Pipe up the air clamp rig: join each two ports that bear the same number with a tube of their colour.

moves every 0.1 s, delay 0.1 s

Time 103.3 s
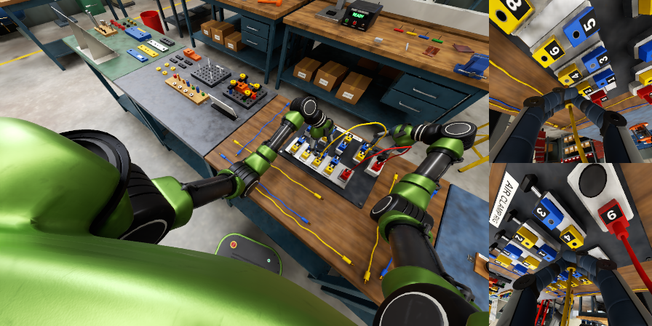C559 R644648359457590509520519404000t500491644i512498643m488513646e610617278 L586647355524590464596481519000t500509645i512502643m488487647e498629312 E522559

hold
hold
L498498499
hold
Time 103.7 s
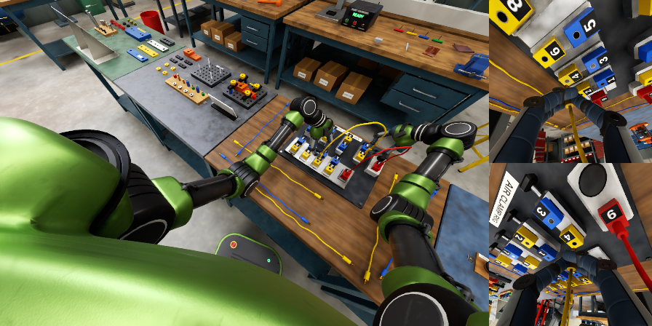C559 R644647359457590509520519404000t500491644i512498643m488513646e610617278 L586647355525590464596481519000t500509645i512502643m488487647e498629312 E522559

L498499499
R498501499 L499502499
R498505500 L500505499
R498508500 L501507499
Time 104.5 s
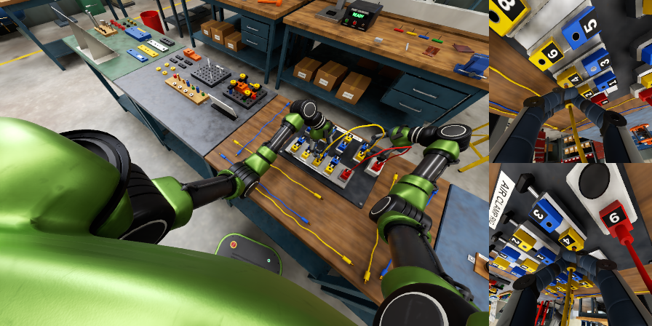C559 R644651359457590509520519404000t500491644i512498643m488513646e610618277 L586650355524590464596481519000t500509645i512502643m488487647e498630312 E522559

R496503499 L500504496
R496503499 L499503496
R496502499 L499503497
R498503499 L499503499
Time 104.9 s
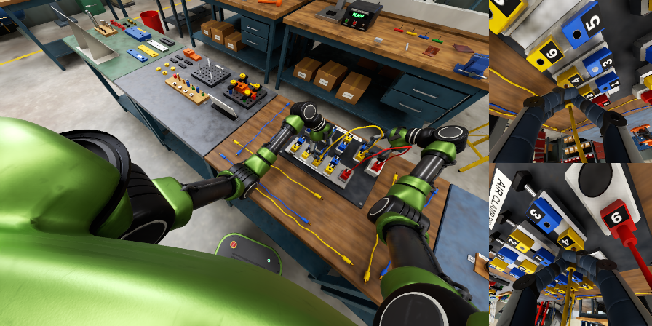C559 R643652359457590509520519404000t500491644i512498643m488513646e609619277 L587652354524590464596481519000t500509645i512502643m488487647e498630311 E522559

R499503499 L498504500
hold
Rt500513494i500495497m500480491 Lt500486493i500505497m500520490
Rt500516492i500492496m500477490 L499502500t500483491i500508496m500522489
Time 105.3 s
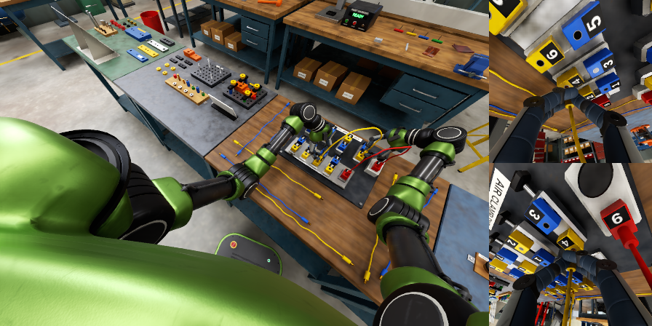C559 R643653359457590509520519404000t500491644i512497643m488513646e609619277 L587653354525590464596481519000t500509645i512502643m488487646e498631311 E522559

R499501500t500519490i500490494m500475488 Lt500480489i500510494m500525487
Rt500522488i500488493m500473486 Lt500478487i500512493m500528485
Rt500524486i500487492m500470484 Lt500476485i500513491m500530483
R499502500t500525485i500486491m500469483 L498502499t500475484i500514491m500531482
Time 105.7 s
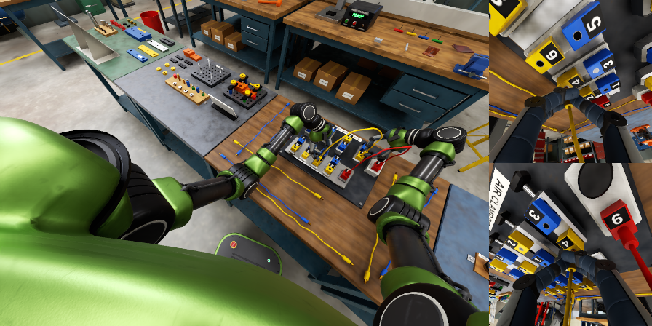C559 R643653359457590509520519404000t500492643i512495642m488513647e610619277 L587653354525590464596481519000t500508644i512504642m488487646e498630312 E522559

R499504500 L498504500t500475485
R499506500 L498506500
R499508500 L498508500
L499508500
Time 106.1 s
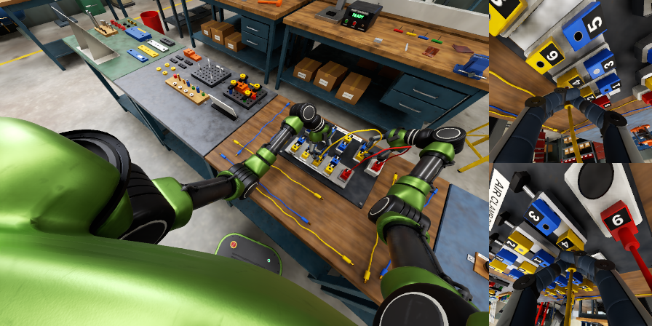C559 R644654360457590509520519404000t500492643i512495642m488513647e610619278 L587653354525590464596481519000t500507644i512505641m488487646e498631312 E522559

R499505500
hold
L499504499
hold
hold
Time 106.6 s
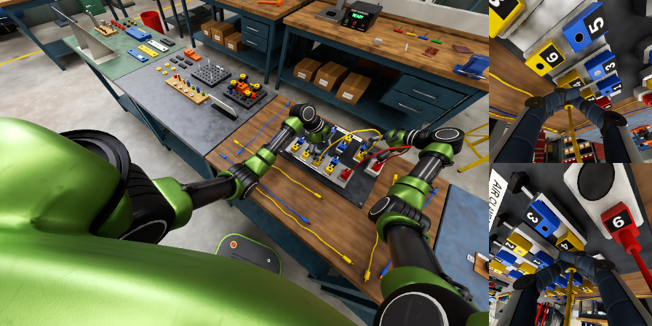C559 R644655360457590509520519404000t500492643i512495642m488513646e610618278 L587654355525590464596481519000t500507644i512505641m488487646e498631312 E522559

R498501500t500513494i500493496m500483493 L498501499t500487494i500507496m500517493
R498498499t500499500i500499500m500499500 L498498499500500500500t500501500i500501500m500501500
Rt500499500i500501500m500501500 Lt500501500i500499500m500499500
R498497499500500499500t500498500i500503500m500502500 L498497499501500500500t500502500i500497500m500498500
